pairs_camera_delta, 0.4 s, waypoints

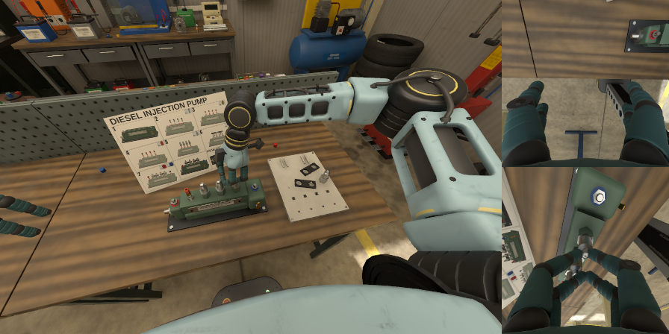R -63 35 505, -20 71 68, 54 66 -52, 5, tips 18 -11 130, 19 11 130, -19 6 128, -19 -5 128. L -445 106 285, 0 62 78, 98 -17 14, 112, tips 19 66 131, 19 -66 131, -19 -66 131, -19 66 131. Base. Head -13 52. Camera 596, 0 -62 -78

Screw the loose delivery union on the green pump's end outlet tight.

R: position x=+0 y=-13 z=+10 rotation rx=-0.1 ry=+37.6 rz=+48.3 grip=-5 thumb thumb_x=+0 thumb_y=+18 thumb_z=-9 index index_x=+0 index_y=-24 index_z=-14 middle middle_x=+0 middle_y=-19 middle_z=-11 ring ring_x=+0 ring_y=+20 ring_z=-12 | L: position x=+0 y=+0 z=+0 | base forward=+0 left=+0 turn_left=+0.0
